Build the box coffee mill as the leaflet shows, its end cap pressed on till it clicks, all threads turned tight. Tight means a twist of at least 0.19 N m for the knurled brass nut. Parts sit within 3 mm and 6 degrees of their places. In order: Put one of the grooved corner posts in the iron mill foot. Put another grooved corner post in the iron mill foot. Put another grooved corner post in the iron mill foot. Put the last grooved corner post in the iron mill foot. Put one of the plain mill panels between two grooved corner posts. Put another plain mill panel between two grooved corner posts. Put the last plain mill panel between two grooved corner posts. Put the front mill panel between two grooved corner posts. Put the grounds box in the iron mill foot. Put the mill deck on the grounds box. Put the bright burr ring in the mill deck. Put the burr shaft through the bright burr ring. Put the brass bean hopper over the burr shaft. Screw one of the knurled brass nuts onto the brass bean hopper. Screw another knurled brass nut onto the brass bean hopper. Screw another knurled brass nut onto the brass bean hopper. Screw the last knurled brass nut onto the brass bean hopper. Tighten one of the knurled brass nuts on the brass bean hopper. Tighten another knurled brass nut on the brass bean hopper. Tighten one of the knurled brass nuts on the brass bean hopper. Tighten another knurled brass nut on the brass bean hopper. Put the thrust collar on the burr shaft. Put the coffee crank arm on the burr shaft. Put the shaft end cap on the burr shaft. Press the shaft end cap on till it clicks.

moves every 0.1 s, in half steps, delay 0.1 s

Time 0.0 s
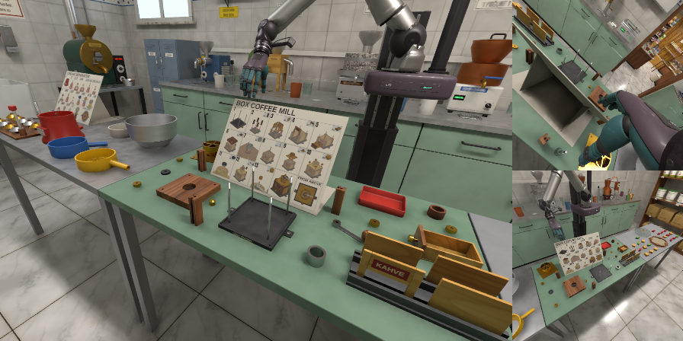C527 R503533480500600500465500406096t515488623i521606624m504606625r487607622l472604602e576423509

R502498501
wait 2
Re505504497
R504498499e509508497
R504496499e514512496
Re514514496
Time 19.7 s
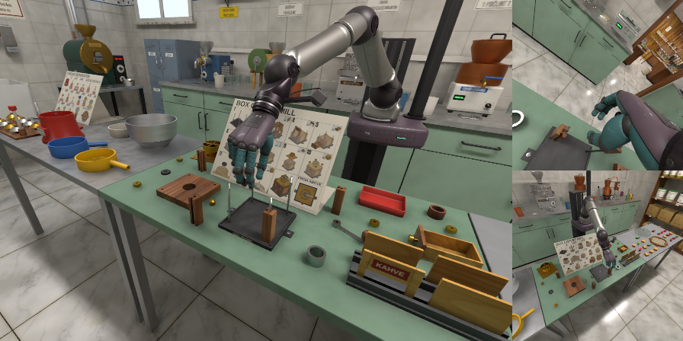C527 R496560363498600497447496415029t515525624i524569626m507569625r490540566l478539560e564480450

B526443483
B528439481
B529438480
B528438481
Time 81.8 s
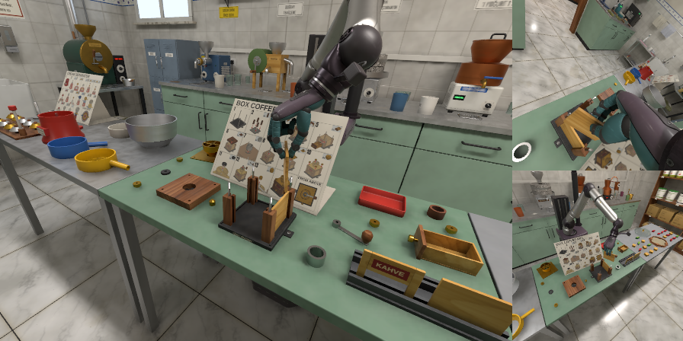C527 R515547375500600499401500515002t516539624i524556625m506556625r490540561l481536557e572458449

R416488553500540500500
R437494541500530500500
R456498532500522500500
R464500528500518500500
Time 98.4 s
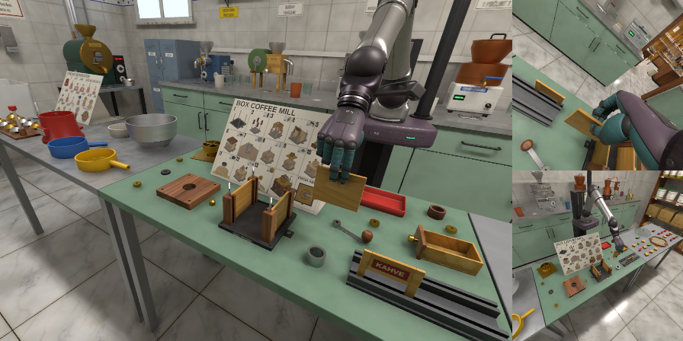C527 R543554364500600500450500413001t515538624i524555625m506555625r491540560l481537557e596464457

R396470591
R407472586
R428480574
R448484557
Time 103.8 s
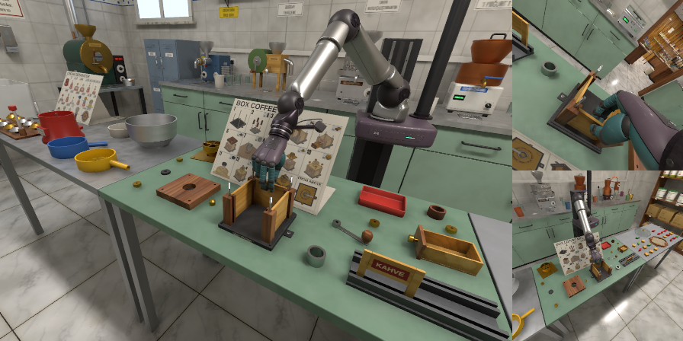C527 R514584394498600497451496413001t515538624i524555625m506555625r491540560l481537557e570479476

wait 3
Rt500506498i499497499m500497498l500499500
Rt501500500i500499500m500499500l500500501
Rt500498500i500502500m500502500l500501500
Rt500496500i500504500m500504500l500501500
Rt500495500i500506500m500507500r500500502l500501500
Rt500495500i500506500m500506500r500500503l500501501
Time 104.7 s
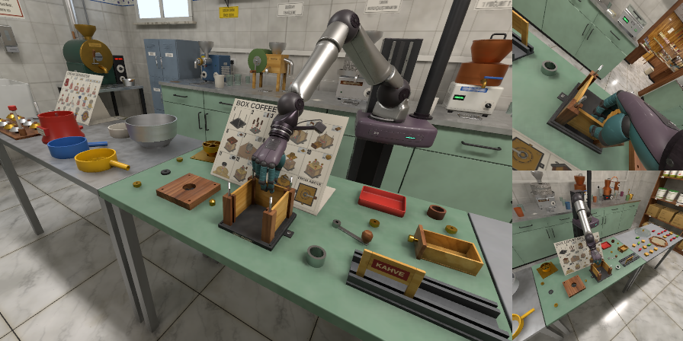C527 R515584394498600497451496413007t515535624i524557625m506557625r491540560l480537557e570479476

Rt500497500r500500503
Rr499500503l500501501
hold
Rr500500502l500501501
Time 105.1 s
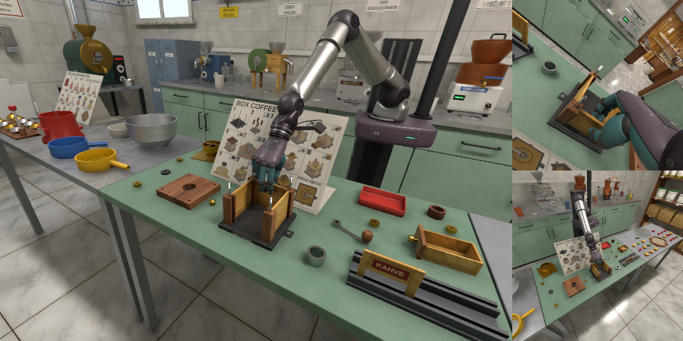C527 R515584394498600497451496413016t515532624i524563625m506562625r490540564l479538559e570479476

Rr500500502
Rl500501501
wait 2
R502480501t500498500i500502500m500502500
R502460501
R503444499
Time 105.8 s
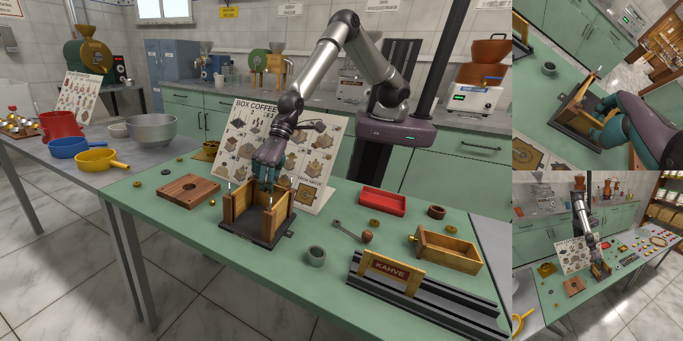C527 R514581394497600497451496413019t515530624i524564625m506564625r490540566l479539560e571477476

R505442497
R508444488
R514446475
R523446455
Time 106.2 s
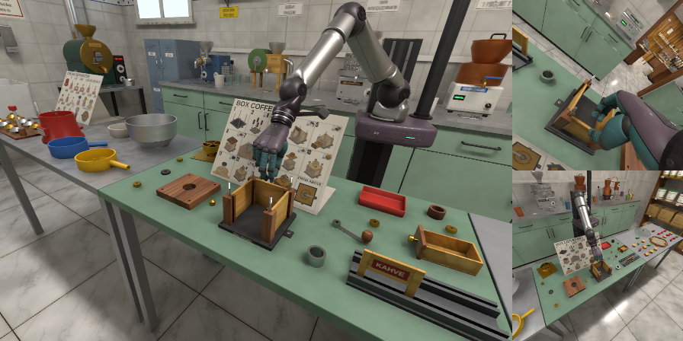C527 R515572392497600496451496413020t515530624i524564625m506564625r490540566l479539560e575472476

R533448435501500498500
R551456411
R569464396503498499500
R584478388
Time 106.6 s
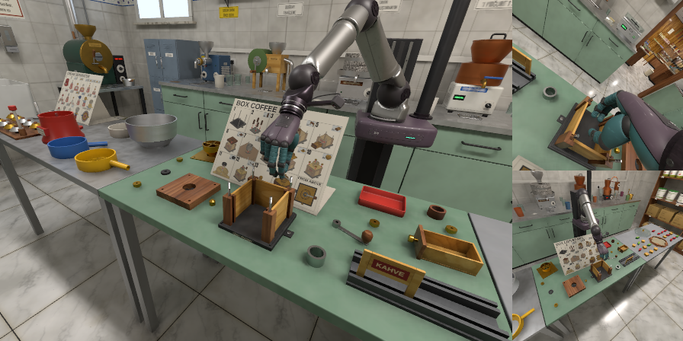C527 R523564378499600497451497413020t515530624i524564625m506564625r490540566l479539560e582470466

R592488389
R599500393
R602506396501500498500
R606510399
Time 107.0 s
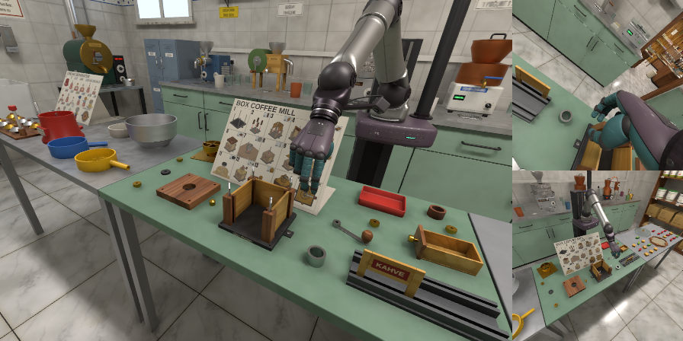C527 R539563358499600498451498413020t515530624i524564625m506564625r490540566l479539560e592471451

R607514402503500499500
R603514407
R593512412
R576512428
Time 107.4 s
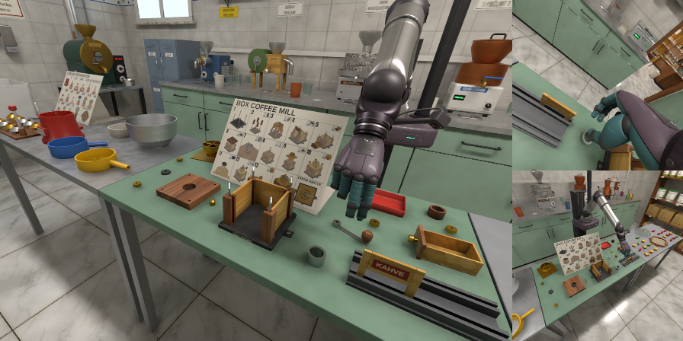C527 R557566341500600499451499413020t515530624i524564625m506564625r490540566l479539560e603475438

R559512441500500500500
R544516453
R536520461
R524532472
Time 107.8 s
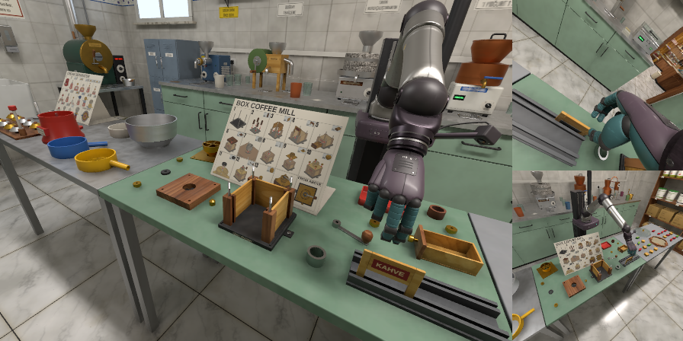C527 R566569331500600500451500413020t515530624i524564625m506564625r490540566l479539560e609480431

R514538483500500500500
R504530495
hold
hold
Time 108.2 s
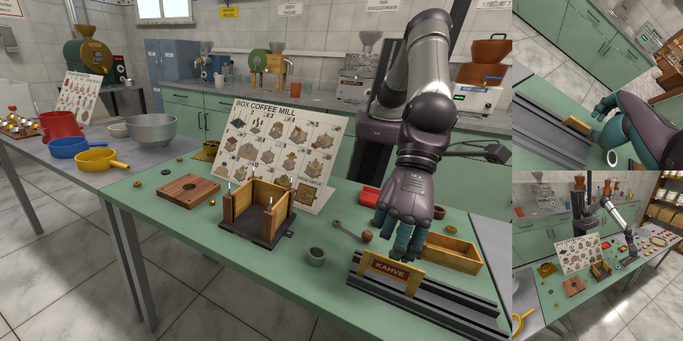C527 R568574329500600500451500413020t515530624i524564625m506564625r490540566l479539560e610483428

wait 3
R499500504
hold
hold
R499498502
hold
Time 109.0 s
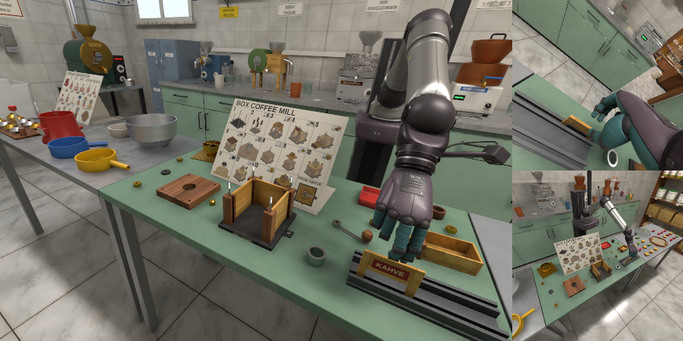C527 R568574329500600500451500413020t515530624i524564625m506564625r490540566l479539560e610483428

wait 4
R499518502
R499540502
R499556504
R499554502
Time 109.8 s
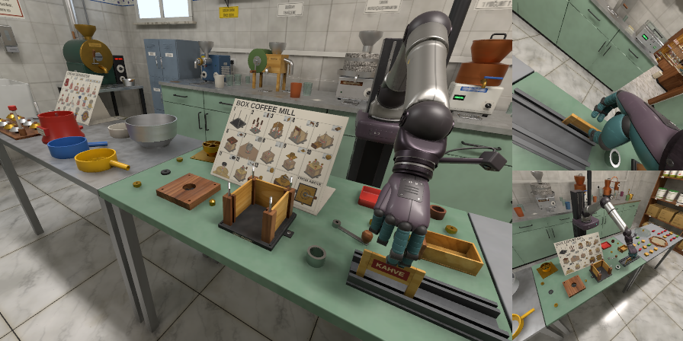C527 R568580329500600500451500413020t515530624i524564625m506564625r490540566l479539560e609486427

R499534502
R499516502
hold
hold
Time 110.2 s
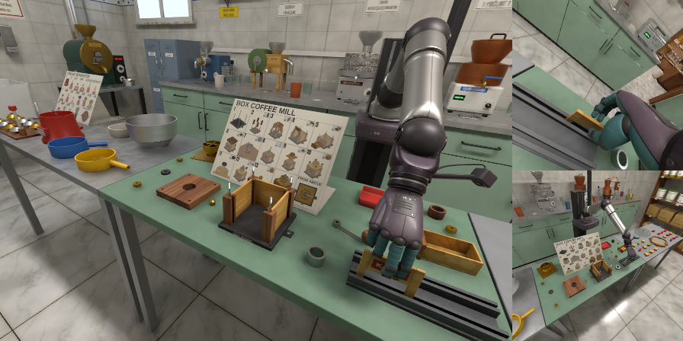C527 R568584329500600500451500413020t515530624i524564625m506564625r490540566l479539560e609488426

Rt500504500i500497500m500495500
hold
Ri500496500
Rt500503500i500496500m500495500
Rt500503500
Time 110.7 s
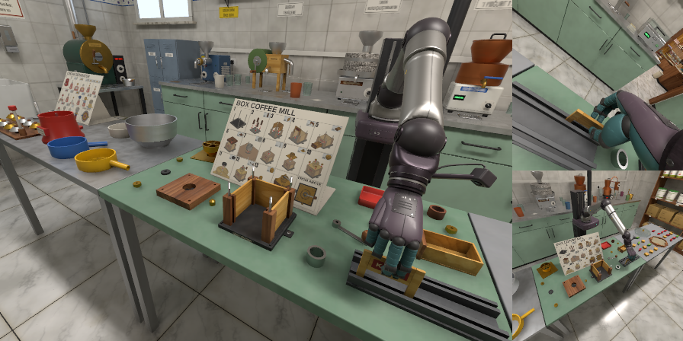C527 R568584329500600500451500413012t515533624i524561625m506560625r490540566l479539560e609488426

Ri500496500
Rt500503500i500497500
Rt500505498i499498499m500497498
Rt500502500i500499500m500499500
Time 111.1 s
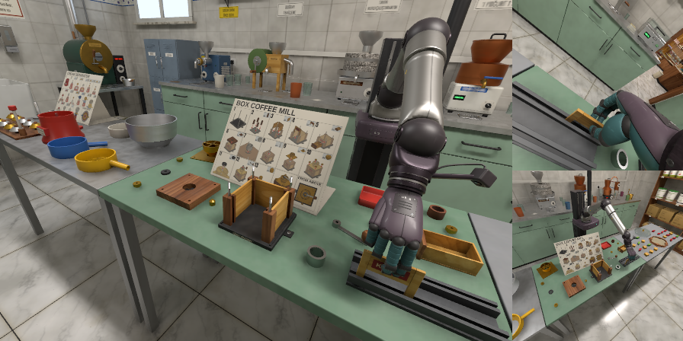C527 R568584329500600500451500413006t515536624i524557625m506556625r490540566l479539560e609488426

Rt500506498i499497499m500496498r500500499l500500499
Rt501514495i499493498m499493497r500500497l500500497
Rt502520492i498490497m499489495l501500497
Rt502517493i499492497m499491496r500500497
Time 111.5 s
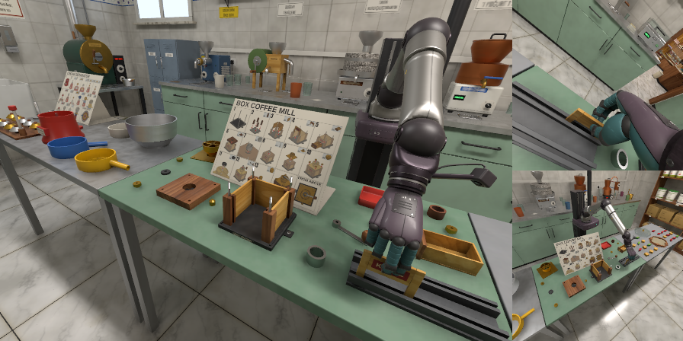C527 R568584329500600500451500413001t515539623i523555625m506555625r490540564l479539557e609488426

Rt502516494r500500497l501501498
Rt502514495i499494498m500493497l501500498
Rt501512496i499495498r500500497l500500498
Rt501511496i499496498m500494497r500500497l500500498
Rt501510497l500500498
Rt501509497i499497499m499495498r500501498l501499500
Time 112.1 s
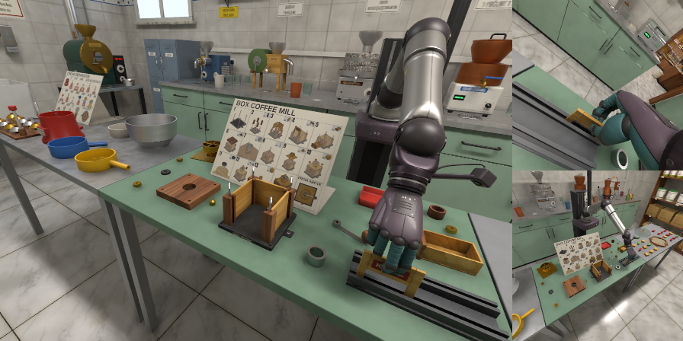C527 R568584329500600500451500413002t515538623i524555624m507555625r490540559l479540554e609488426

hold
hold
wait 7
R501486503
R501472503
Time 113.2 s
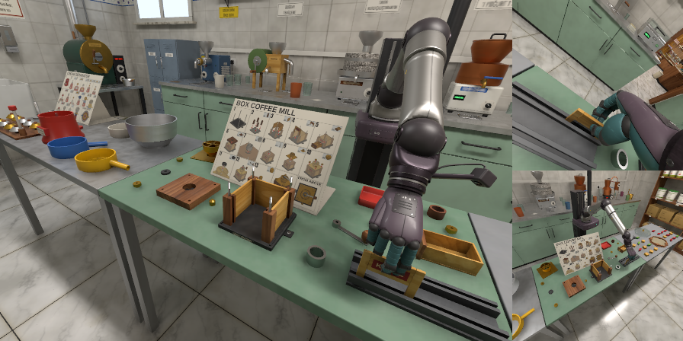C527 R568584329500600500451500413002t515538624i524555625m506555625r490541558l479539554e609488426

R501460503
R499458504
R496462505
R491462510
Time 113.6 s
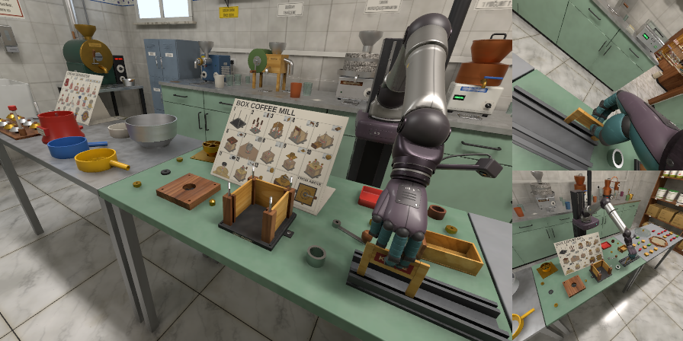C527 R568578329500600500451500413002t515538624i524555625m506555625r490541558l479539554e609485428

R487466515
R481468521
R468464534
R453456548
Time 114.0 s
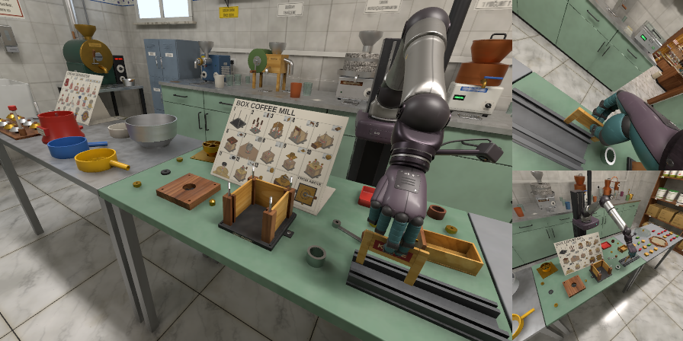C527 R565573332500600500451500413002t515538624i524555625m506555625r490541558l479539554e608481431

R432448569
R415444582501502498500
R400442590
R394444590
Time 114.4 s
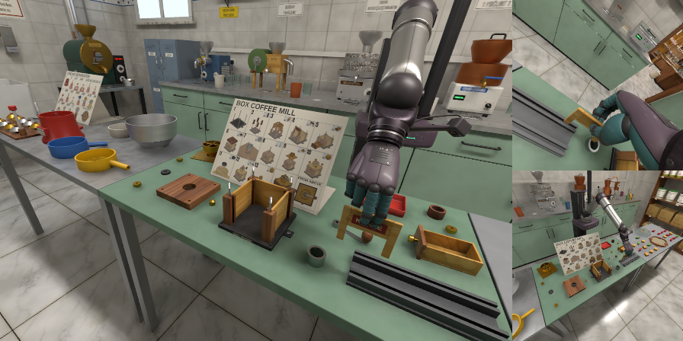C527 R553564343500600500451500413002t515538624i524555625m506555625r490541558l479539554e600473441

R389446586500502500500
R385448579
R378450568
R374454560
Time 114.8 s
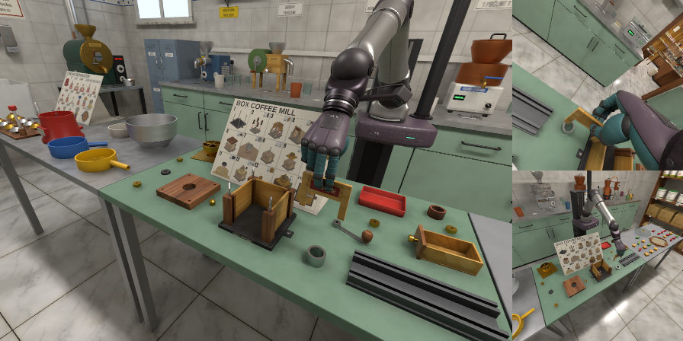C527 R534555358500600500450500413002t515538624i524555625m506555625r490541558l479539554e590471452

R377460549
R387466537
R412478526500502500500
R436488517
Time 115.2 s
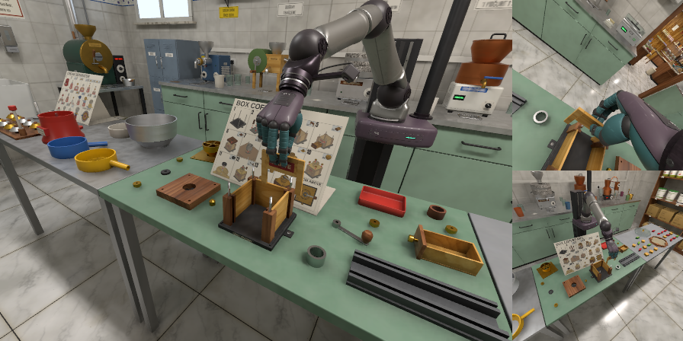C527 R512548366500600500450500413002t515538624i524555625m506555625r490541558l479539554e581478455

R452494512
R462498509
R466506508
R470514507
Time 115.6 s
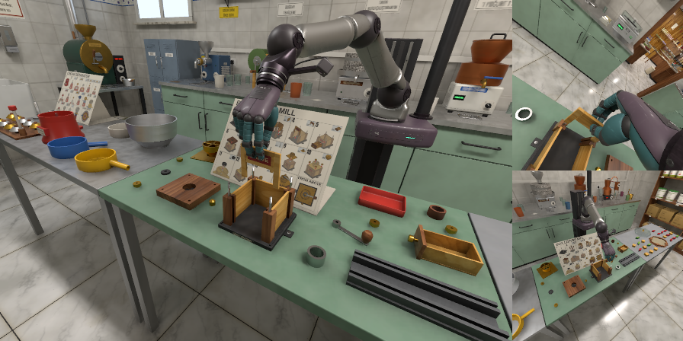C527 R503547368500600500449500414002t515538624i524555625m506555625r490541558l479539554e576484455

R479528506
R488540505
R497552501
R501554503
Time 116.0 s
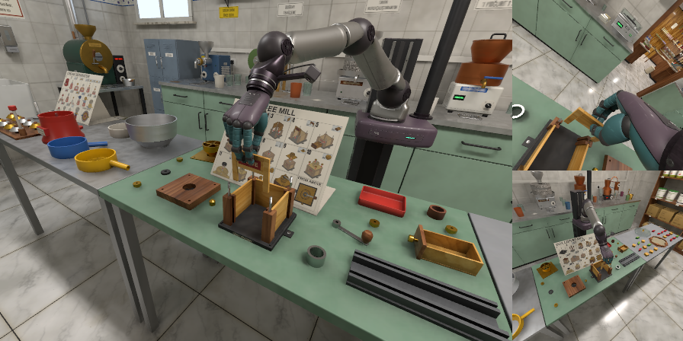C527 R500553368500600500449500414002t515538624i524555625m506555625r490541558l479539554e574488454

R502540501
hold
hold
hold
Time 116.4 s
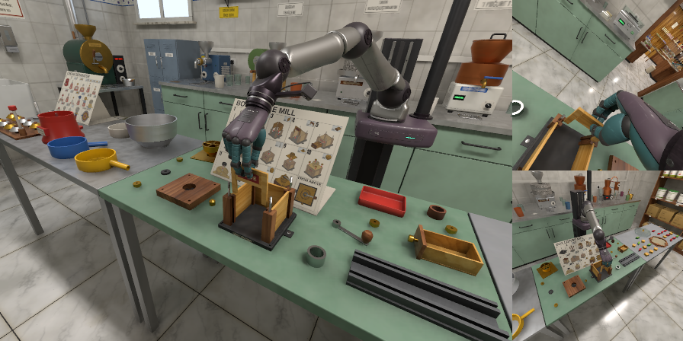C527 R499560368500600500449500414002t515538624i524555625m506555625r490541558l479539554e573489454

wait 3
R504496501
hold
hold
R504498501
hold
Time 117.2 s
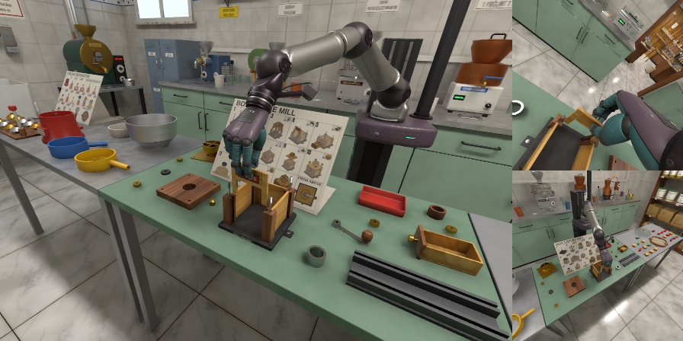C527 R500559368500600500449500414002t515538624i524555625m506555625r490541558l479539554e573489454

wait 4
R503504503495496503500
R503510505492492506500
R503512505490490505500
R503512505492492504500
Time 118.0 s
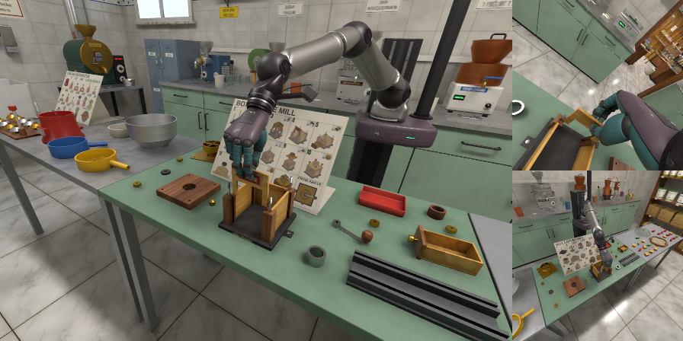C527 R500561368498600497452497413002t515538624i524555625m506555625r490541558l479539554e572488456

R504512501495494503500
R503514503
hold
R501504503
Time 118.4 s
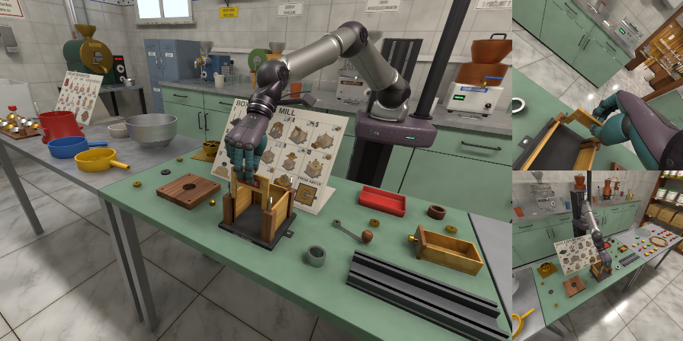C527 R500563368497600494455494411002t515538624i524555625m506555625r490541558l479539554e571488458

hold
hold
hold
R502522501
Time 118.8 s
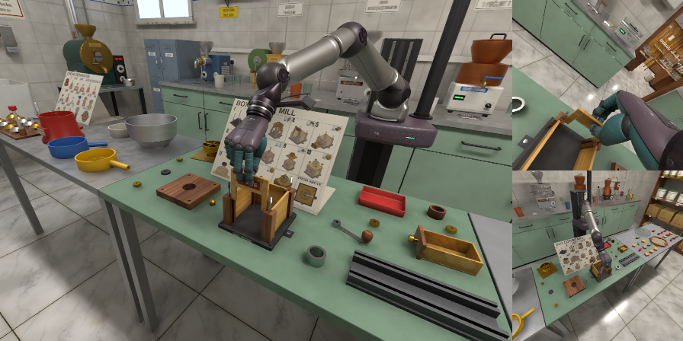C527 R500564369497600494455494411002t515538624i524555625m506555625r490541558l479539554e571489458

R502546501
R502570501
R502574501
R504570501
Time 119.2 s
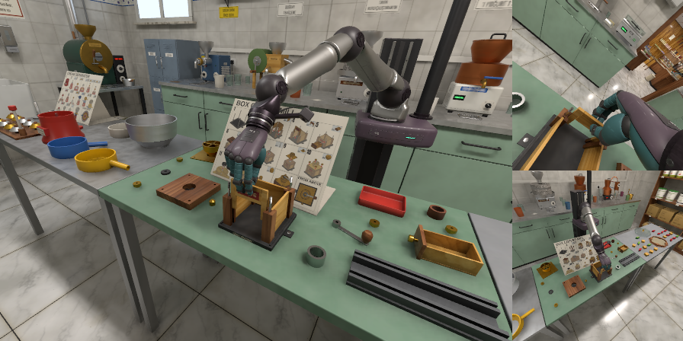C527 R500574368497600495455494411002t515538624i524556625m506555625r490541558l479539554e569493457

R502560501
R501544503
R501530503
R501516503
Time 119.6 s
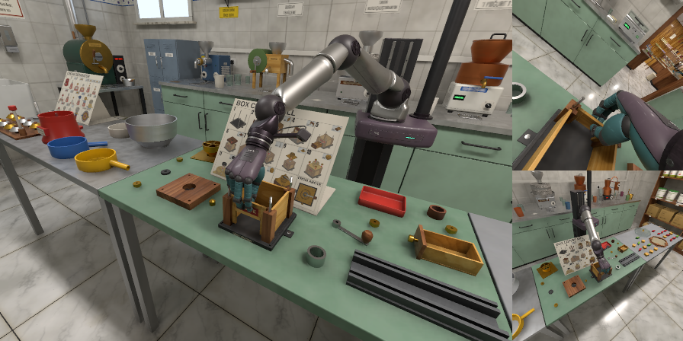C527 R500583369497600495455494411002t515538624i524556625m506555625r490541558l479539554e567498456

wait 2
Rt501507498i499497499m500496498l500499500
Rt500502500i500499500m500499500l500499500
Rt500499500i500501500m500501500l500501500
Rt500497500i500503500m500503500l500501500
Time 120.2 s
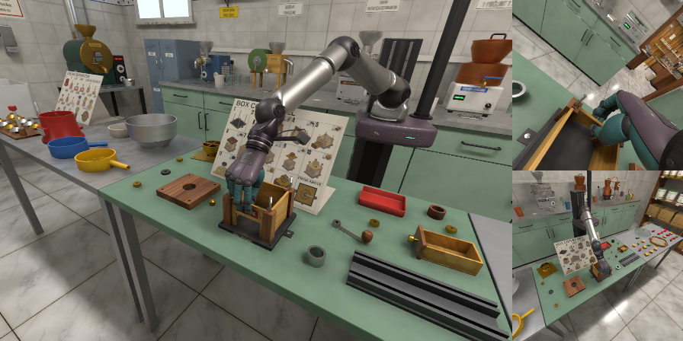C527 R500584368497600494455494411003t516537624i524556625m506555625r490541558l479538554e567498456

Rt500496500i500505500m500505500
hold
Rm500505500r500500502l501500502
Rt500498500i500502500l500500503
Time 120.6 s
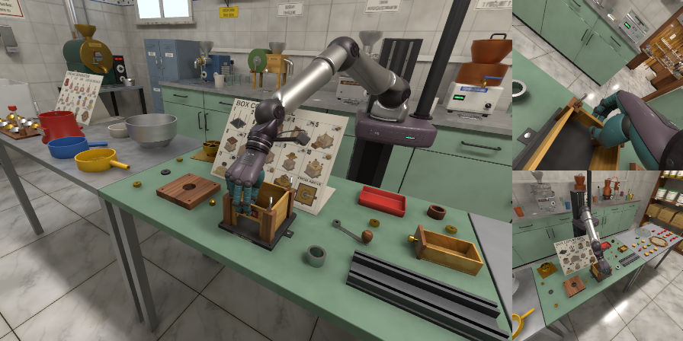C527 R500584369497600494455494411012t515534624i524561625m506560625r490541558l479539554e567498456

Rr500501504l500500503
Rt500498500r500500504l500500503
Rl500501503
Rl501500502
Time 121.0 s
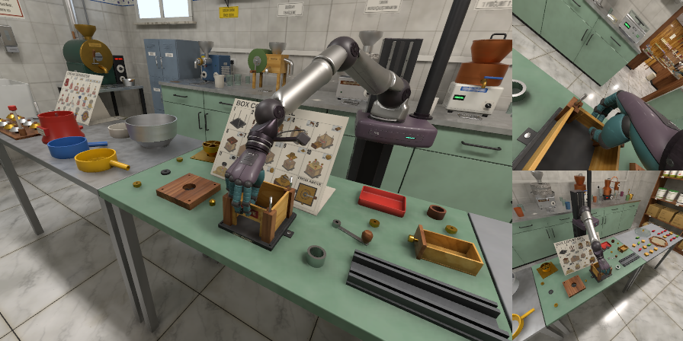C527 R500584369497600494455494411015t515532624i524562625m506562625r490541563l478539558e567498456

Rr500500502
Rl500500501
R502494501
R502472501r500499501
R502444501
R504412501
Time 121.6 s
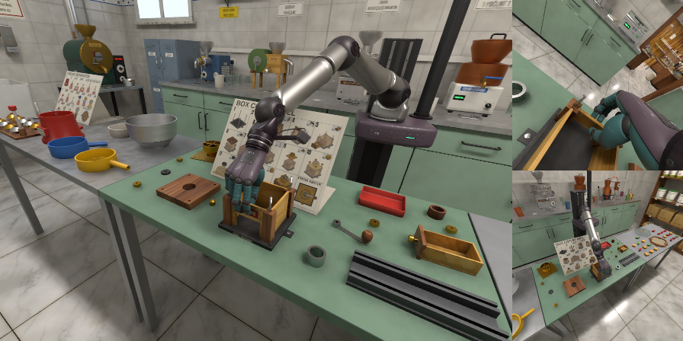C527 R500580368497600494455494411016t515532624i524562625m506562625r490540565l478539560e567496457

R504396501
R504400501e515462511
R501420503
R501452503
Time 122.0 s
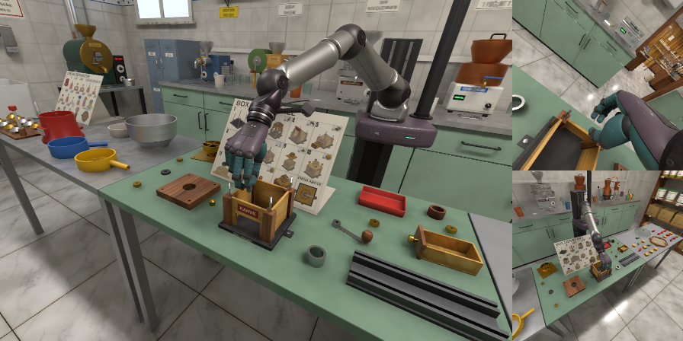C527 R500564368497600494455494411016t515532624i524562625m506562625r490540566l478539560e570489459

R501476503
hold
hold
hold
hold
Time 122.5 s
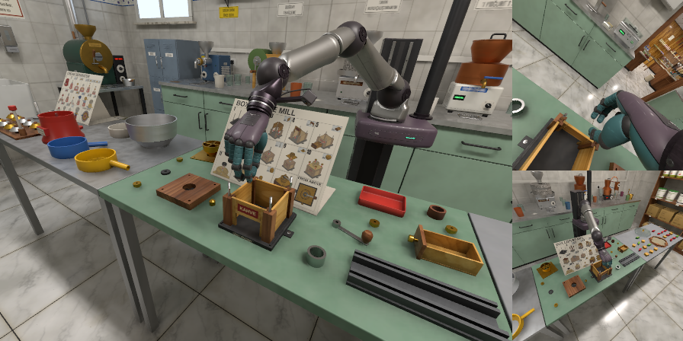C527 R500561369497600494455494411016t515532624i524562625m506562625r490540566l478539560e571488459

B504495498
B511487495
B519477490
B526468486
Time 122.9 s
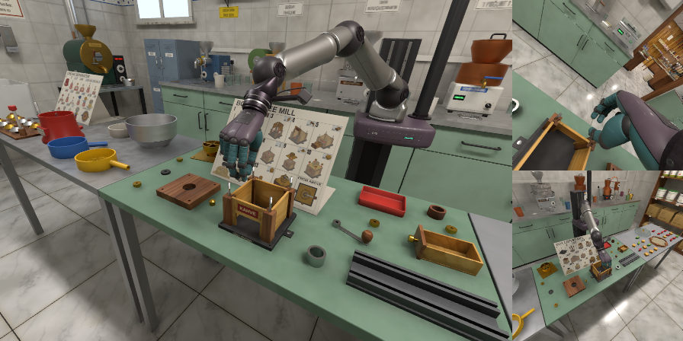C527 R493561368497600494453494412016t515532624i524562625m506562625r490540566l478539560e564488458

B532460483
B536454481
B539450479
B541448478
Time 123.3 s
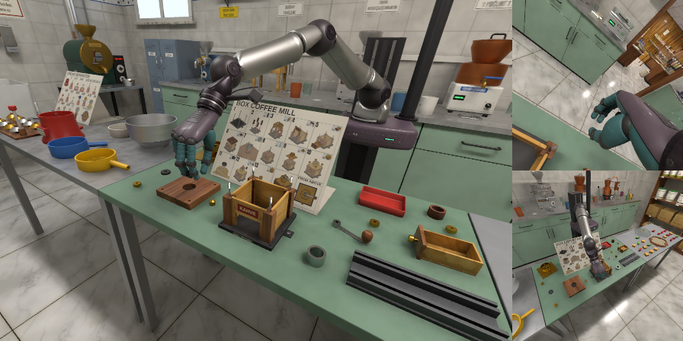C527 R462561370497600495449494414016t515532624i524562625m506562625r490540566l478539560e539488455

B542448478
B541449478
B539452480
B535457482
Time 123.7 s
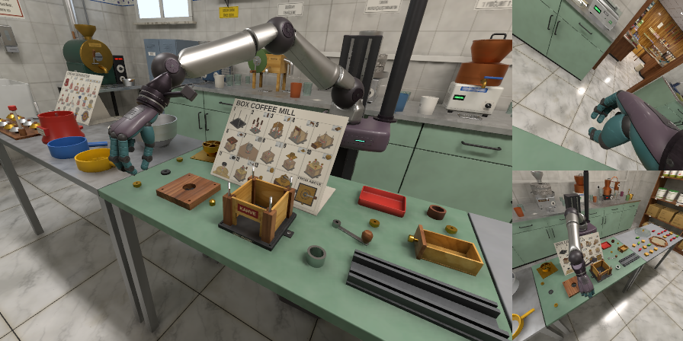C527 R427561373497600495443494418016t515532624i524562625m506562625r490540566l478539560e510488453

B529463484
B523471487
B516480492
B509490496
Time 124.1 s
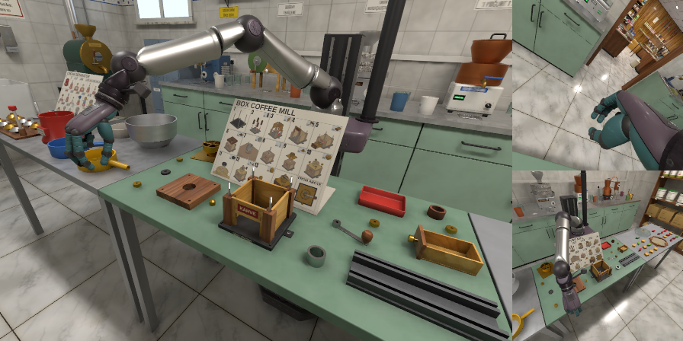C527 R407561376496600495440494420016t515532624i524562625m506562625r490540566l478539560e492488453

hold
hold
hold
hold
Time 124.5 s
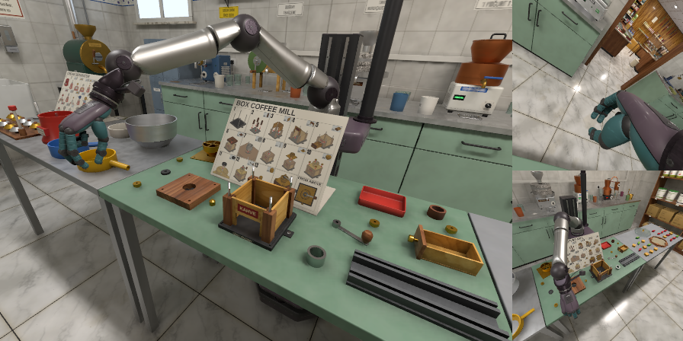C527 R406561376496600495440494420016t515532624i524562625m506562625r490540566l478539560e491488453

hold
hold
hold
R525486493t500492500i500508500m500508500
R551476485500498500500t500480500i500520500m500520500
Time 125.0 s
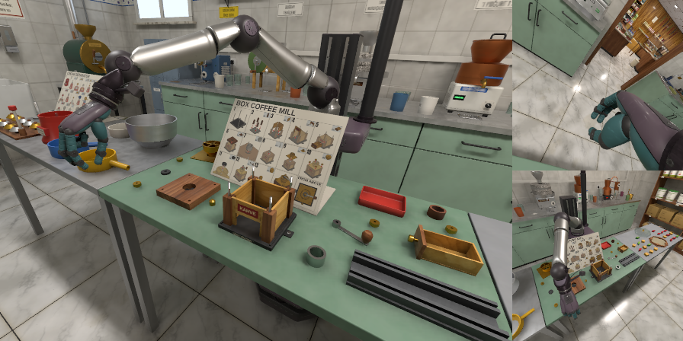C527 R406561376496600495440494420018t515530624i524563625m506563625r490540566l478539560e491488453

R586462473t500469500i500529500m500531500
R612458466502496501500t500472500i500528500m500527500
R630454460m500517500
R637454460503496499500t500492500
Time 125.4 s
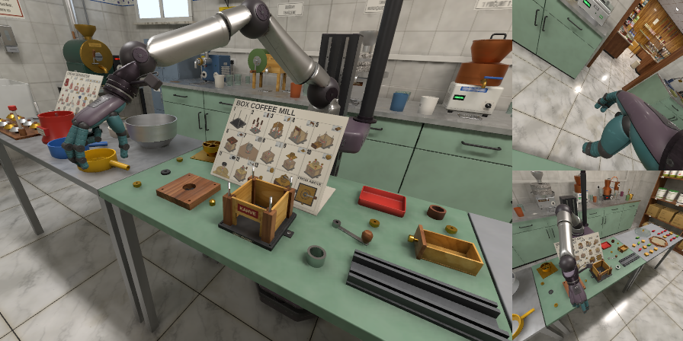C527 R423554370496600495442494419082t515499624i524596625m506595625r490540566l478539560e501474452

R641456461501496498500
R642460462501496498500
R644464464501496498500
R646468465503496499500
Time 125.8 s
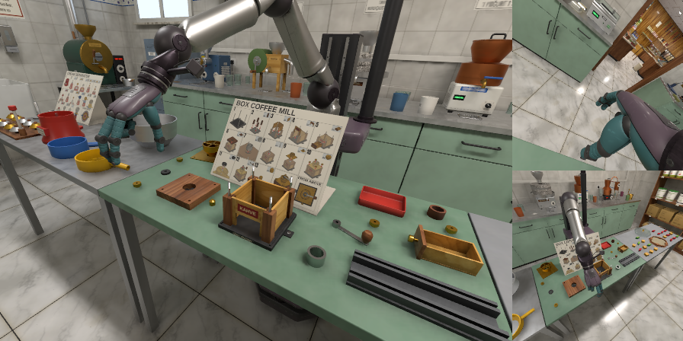C527 R448547363497600495443494418086t515496624i524597625m506597626r490540566l478539560e516462451

R647472467503496499500
R646476469503496499500
R647480473501496498500
R648484476501496498500
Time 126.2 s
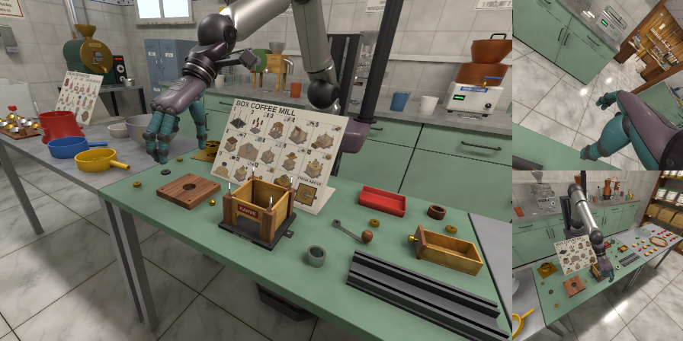C527 R474543357497600496445496417086t515496624i524597625m506597626r490540566l478539560e532454449

R650488479501496498500
R649494480503496499500
R650500485503496499500
R649506487503496499500
